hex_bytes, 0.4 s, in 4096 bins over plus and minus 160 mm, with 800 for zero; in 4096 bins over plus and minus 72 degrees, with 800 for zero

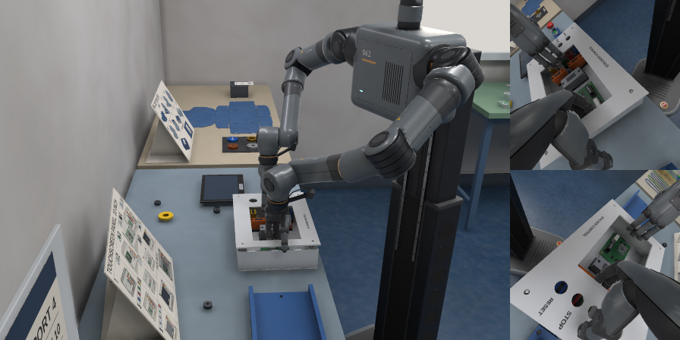R 63 832 1618, -4 91 42, 8 42 -90, 63, tips 17 7 124, 27 87 125, 6 87 125, -16 87 121. L 85 834 1331, 4 92 -40, 8 -40 -91, 63, tips 17 -7 124, 27 -87 125, 6 -87 124, -16 -87 121. Base. Camera 928, 0 41 91, 100 -1 0

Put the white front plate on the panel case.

7F78128278008008005BD8008008008008008008008008008008008007F77EB82C8008008005C180080080080080080080080080080080380D800800800
